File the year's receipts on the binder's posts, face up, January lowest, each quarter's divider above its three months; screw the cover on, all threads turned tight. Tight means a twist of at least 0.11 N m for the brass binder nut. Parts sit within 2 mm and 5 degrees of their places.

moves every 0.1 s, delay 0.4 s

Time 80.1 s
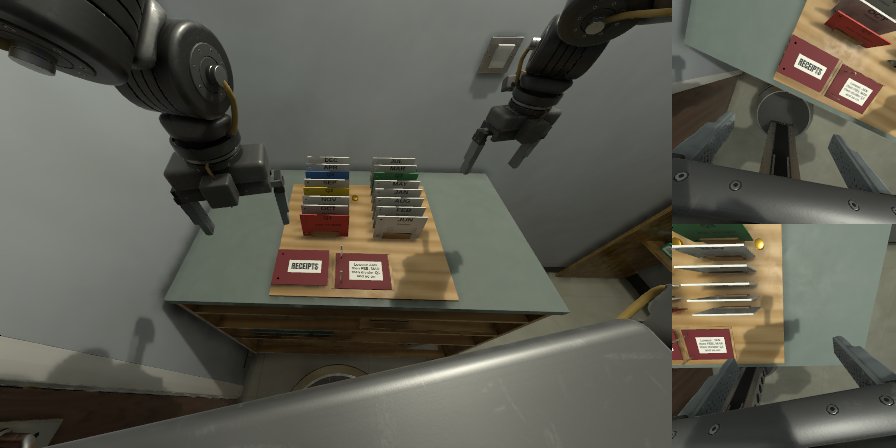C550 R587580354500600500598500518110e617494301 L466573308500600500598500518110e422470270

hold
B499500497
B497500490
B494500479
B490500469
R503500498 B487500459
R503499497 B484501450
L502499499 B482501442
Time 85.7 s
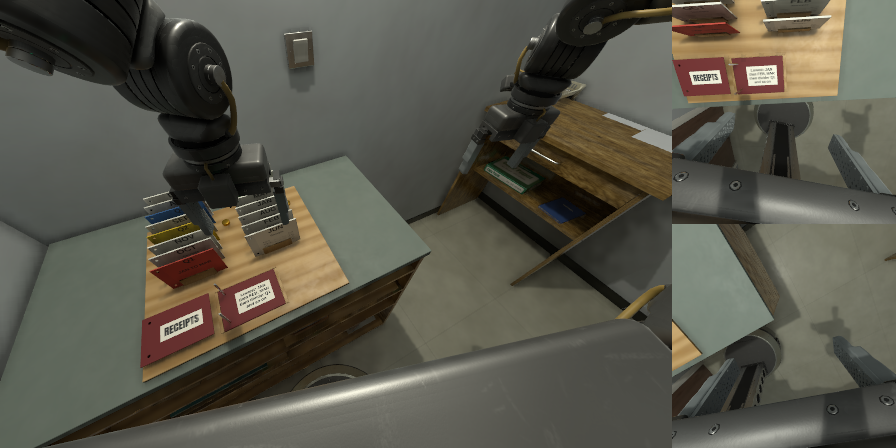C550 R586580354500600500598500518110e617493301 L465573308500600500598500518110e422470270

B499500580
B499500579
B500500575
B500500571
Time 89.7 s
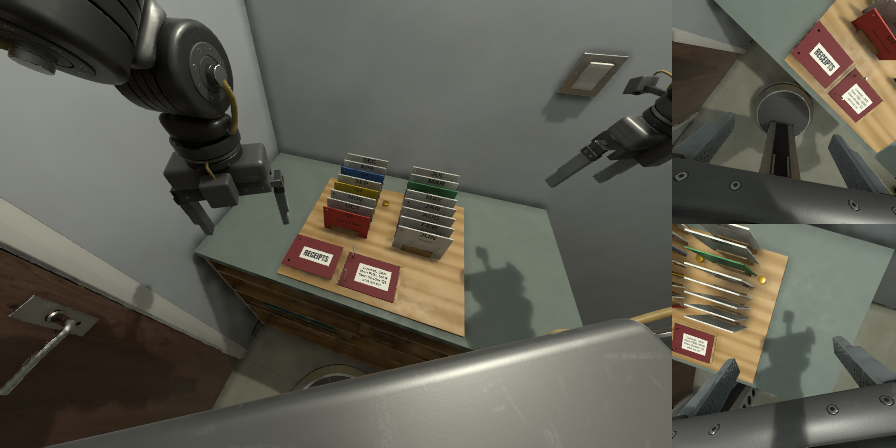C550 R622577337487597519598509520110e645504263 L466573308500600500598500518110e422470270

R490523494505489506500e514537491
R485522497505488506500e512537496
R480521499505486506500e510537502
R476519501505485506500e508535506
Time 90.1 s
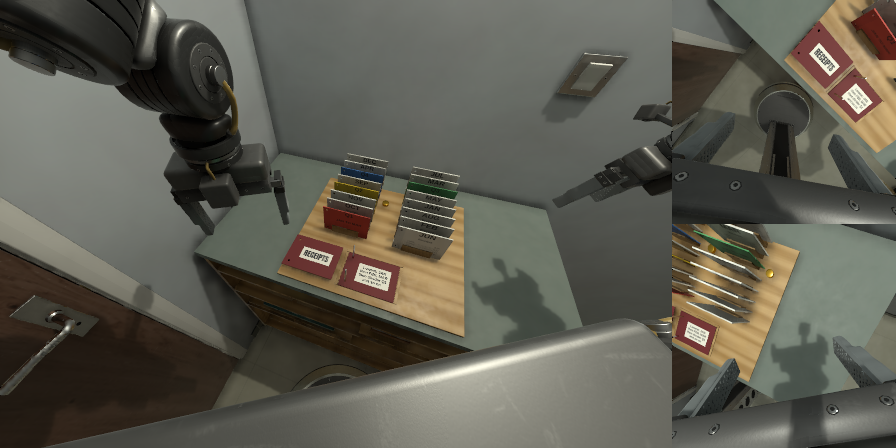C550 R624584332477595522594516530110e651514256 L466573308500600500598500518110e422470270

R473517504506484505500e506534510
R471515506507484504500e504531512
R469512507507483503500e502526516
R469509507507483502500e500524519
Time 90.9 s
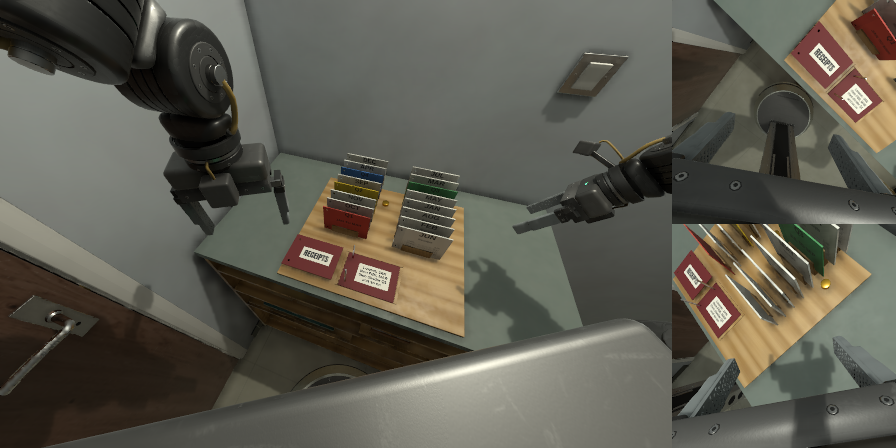C550 R606599333454586522571520568110e658542259 L466573308500600500598500518110e422470270

R476499506506485499500
R478498505506486498500
R481498504506488498500
R483497504506489498500
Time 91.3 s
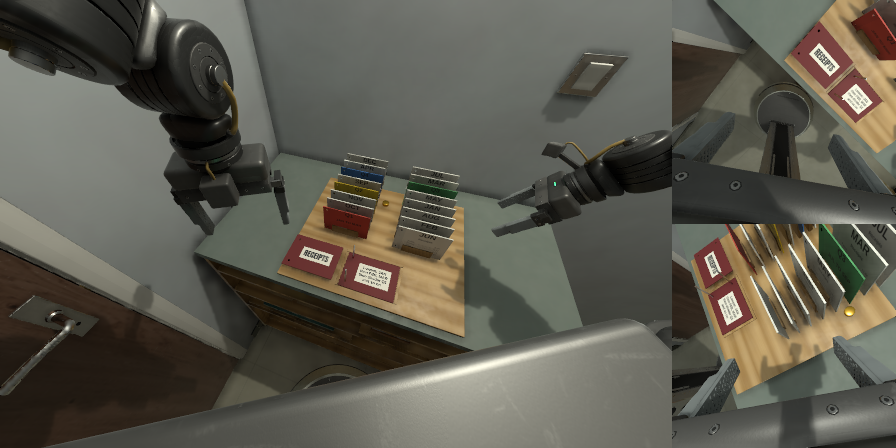C550 R593600337449584520551511585110e657549269 L466573308500600500598500518110e422470270

R486497503505491498500e497500512
R489497502504492498500e497496510 Le500500501
R491497502503493498500e497495508
R493497502503494499500
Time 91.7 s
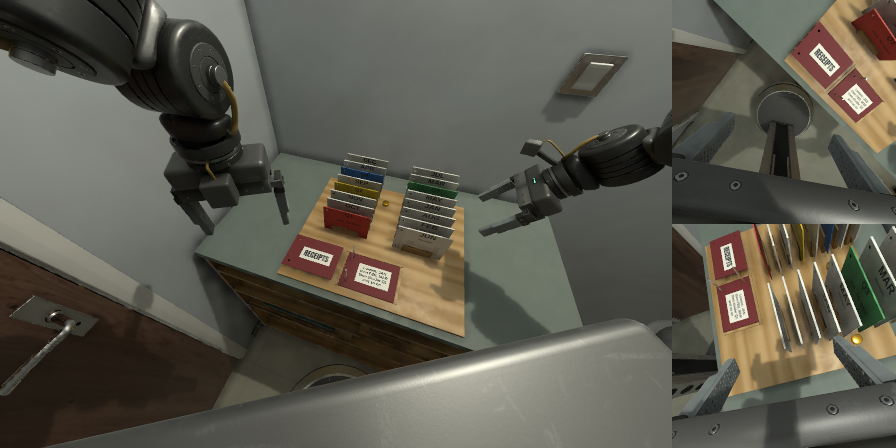C550 R585600338448584517537504593110e656551275 L466573308500600500598500518110e422470270

R494498501502496499500
hold
hold
R500500500
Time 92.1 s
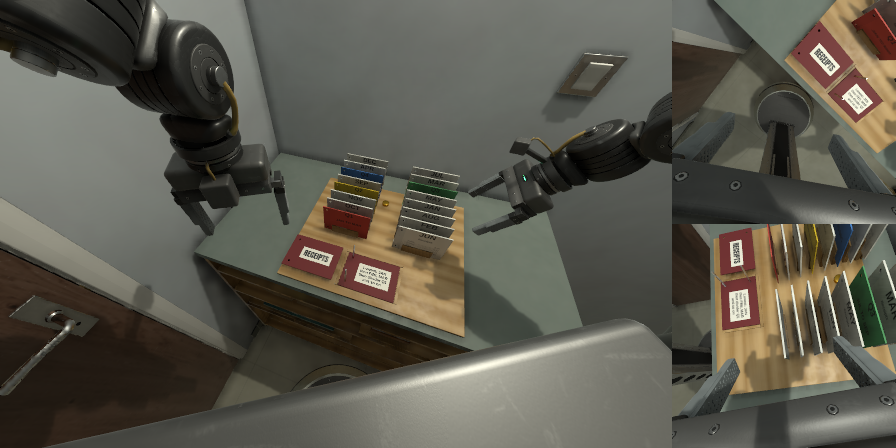C550 R581599339448584516526497597110e654550279 L466573308500600500598500518110e422470270

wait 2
R500500506500500498460 L505504501500497500500e500505509
R500501515499501496460 L512509504499493500500e501511520
R500504532496503492460 L524519509498487499500
R501510546494505488460e473488553 L534528514497481499500
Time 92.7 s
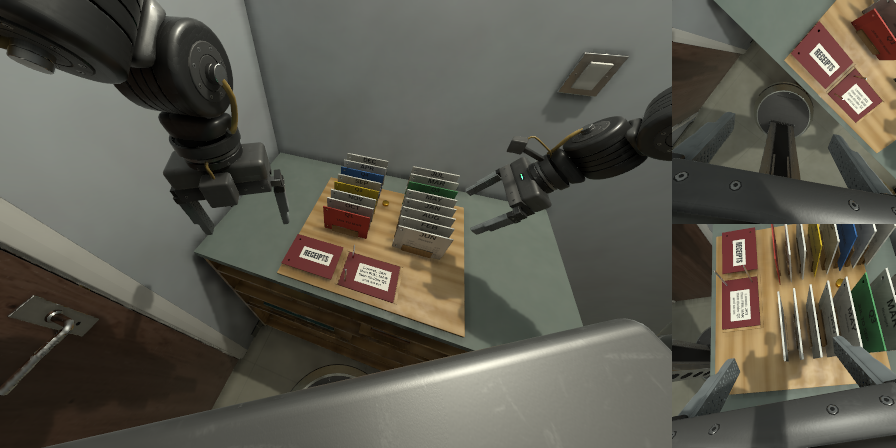C550 R580598340449584516524496597110e654549281 L466573308500600500598500518110e422470270

R501520552494506486460e468484555 L541534516497477499500
R502527548494506487460e467482548 L543535516497475498500
R502532532496504491460e475490533 L544535513498475498500
R501531516499503495470e486499517 L544534513498475498500
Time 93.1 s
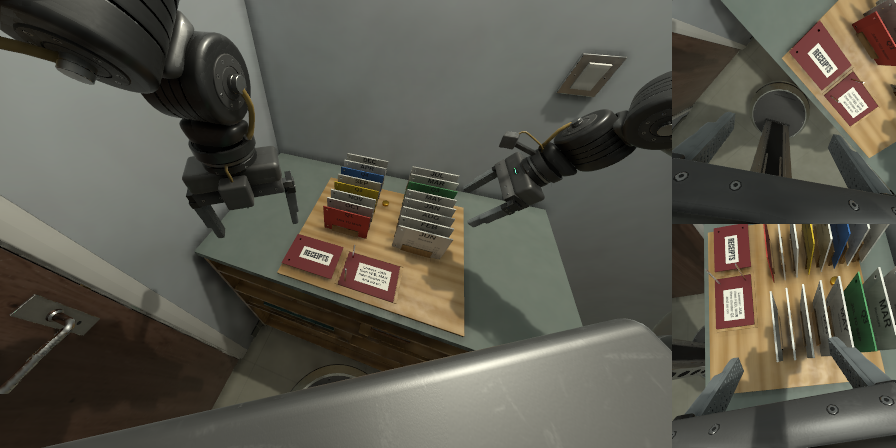C550 R580599346453587515525497597093e651549289 L470577310501600499596500528110e424474278

R501527504 L544533513498475497500
R502520501 L545534514499475497500
R501511501500500500500 L545538516499475497500
L543544516499476497500e528549526
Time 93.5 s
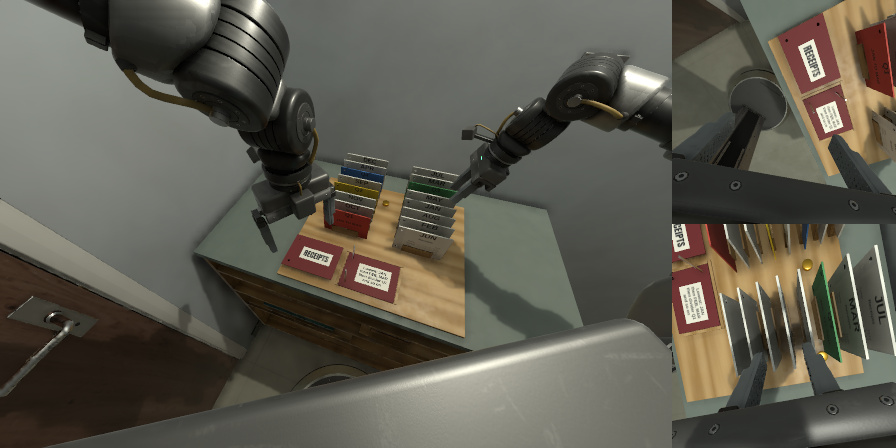C551 R581610364470595510532500595029e638543308 L490593316503600494579501561110e441489295

R499500500 L537549514499478497500e523556526
L531552511500482497500e516562525
L519547507500489498500e510554519
L508538503500495499500e502544514
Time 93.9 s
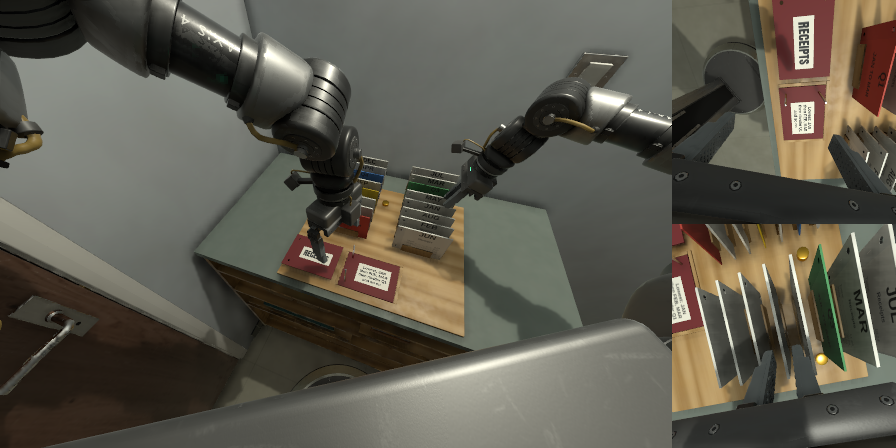C550 R581618365471595510533500594020e637545309 L508608323509599494553501585110e453506306

L501525501e500528508
L499515500e499515504
Le500505501
L500502500
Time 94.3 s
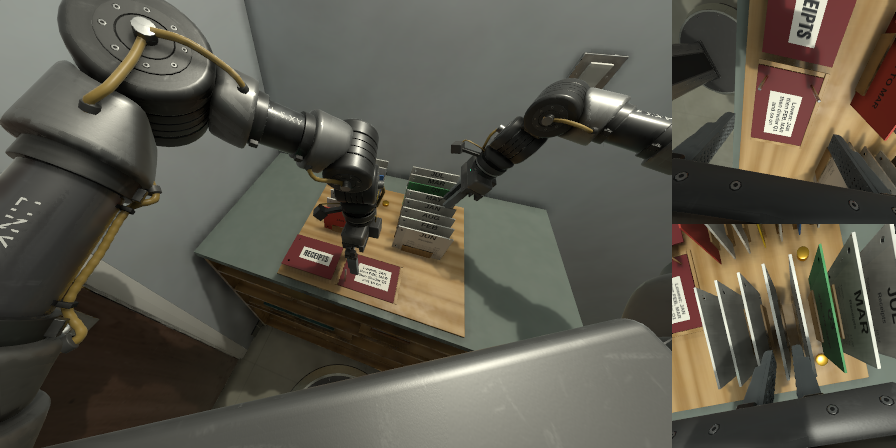C550 R581618365471595510533500594020e637545309 L519627326513599495534501594110e458527314

L500500500
hold
hold
hold
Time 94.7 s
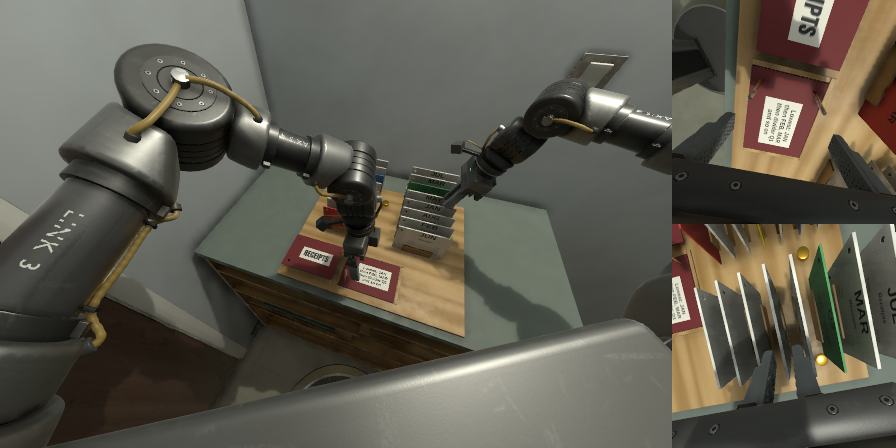C550 R581617365471595510533500594020e637545309 L519633326513599495533500594110e458531315

hold
L499499500
R499499499
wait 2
R500500500
hold
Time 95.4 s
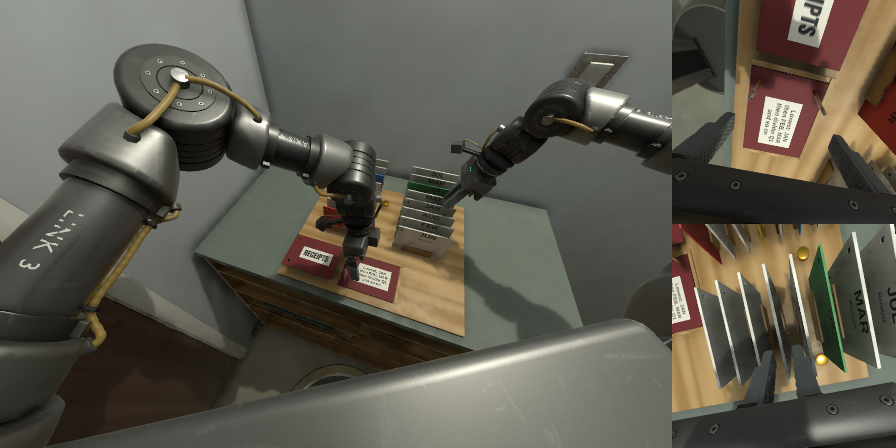C550 R581617365471595510533500594020e637545309 L519633327513599495533500594110e457531315

R500501500
R499502500
R499506500
R499511500
R499515499
R499517499
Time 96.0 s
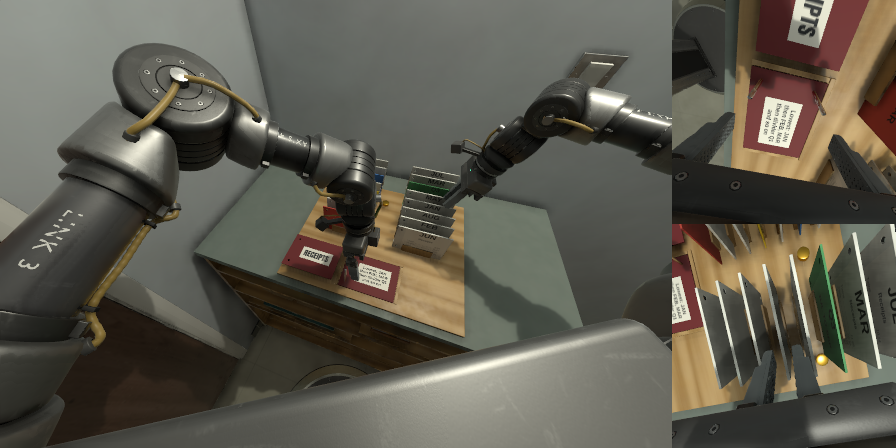C550 R581618365471595510533500594020e637545309 L519633327513599495533500594110e457531315

R499514500
R499509500
R499504500
hold
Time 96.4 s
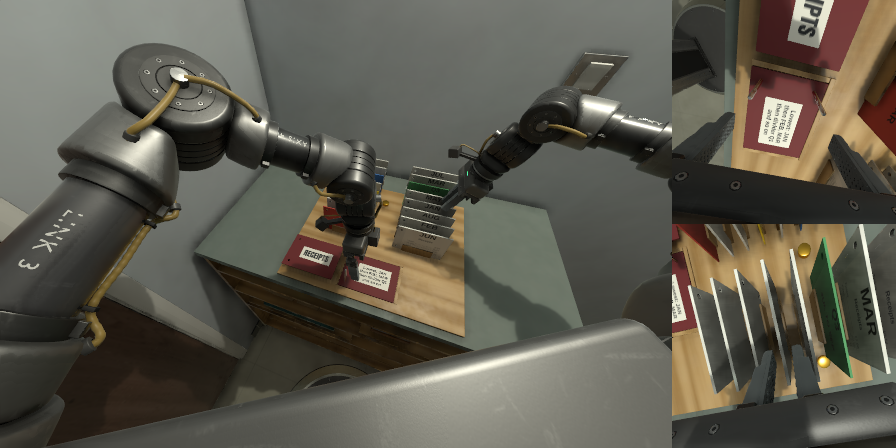C550 R580622365471595510533500594020e637548310 L519633327513599495533500594110e457531315

hold
R500500499500500500480
hold
hold
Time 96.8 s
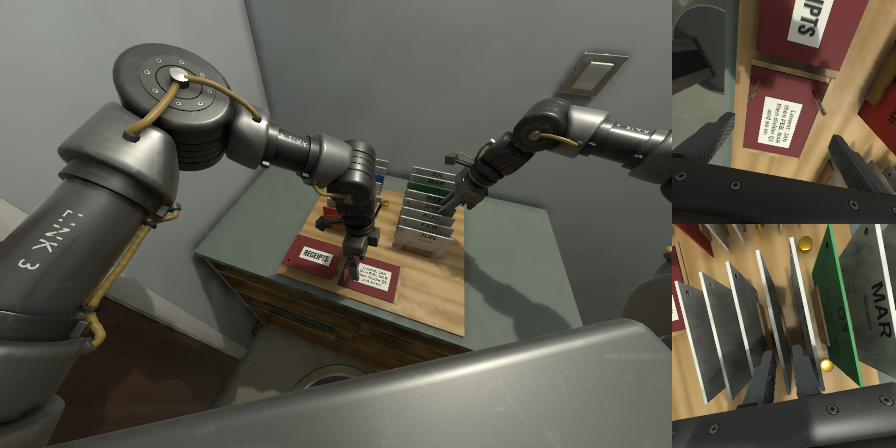C550 R580626365471595510533500594020e637549310 L519633326513599495533500594110e457531315

hold
hold
hold
R500493500 L500493499
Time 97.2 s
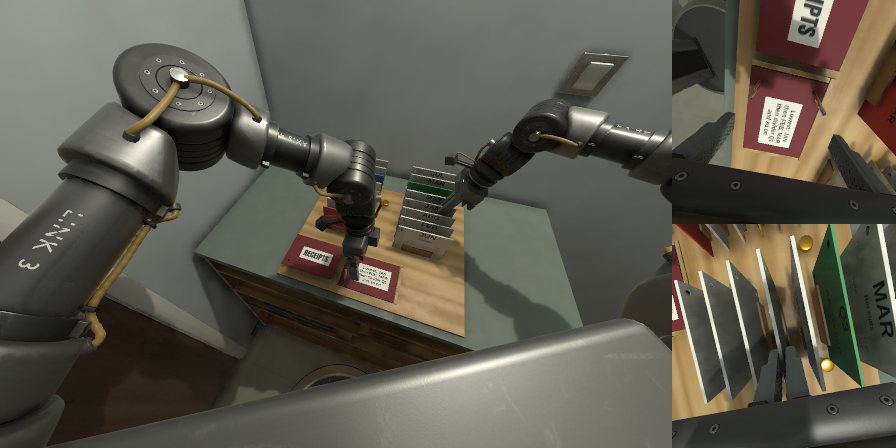C550 R580626365471595510533500594003e637549310 L519633326513599495533500594110e457531315

R500485500 L500485499501500500500
R499468500 L500469500503500499500
R499454500e501479497 L499458501505500498500
R499445500e498467497 L500460501510500496500
R498445498e496463497 L500472501515500495500
R493454495497500501500e493464499 L501485502518500494500
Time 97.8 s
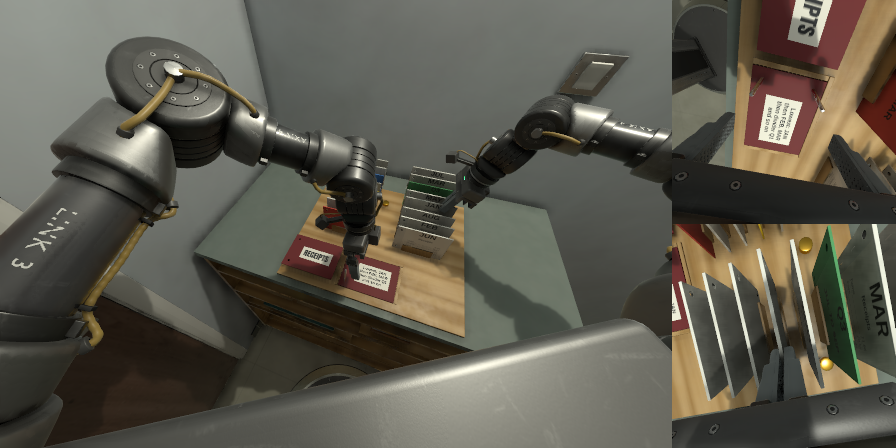C550 R580622364471595510533500594003e637547309 L519629326513599496533499594110e456527314

R487467491493500502500e490469502 L501492504518500494500
R478486485488500504500e487478507 L501495504518500493500
R470501479484500505500e485491513 L501495504519500493500
R466510475482500506500e486502516 L501495503519500493500
